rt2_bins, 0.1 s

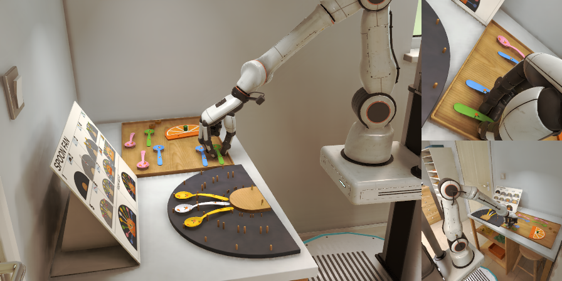R 565 -52 26, 0 -1 -100, 100 2 0, 9, tips 21 50 177, 34 80 179, 9 79 179, -14 57 94, -30 56 85. Base. Camera 732 1252 627, -10 -91 -39, -99 12 -2

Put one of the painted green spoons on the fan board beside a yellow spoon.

0 128 128 128 128 128 128 255 128 131 127 128 127 128 128 127 127 128 128 126 128 128 126 128 128 128
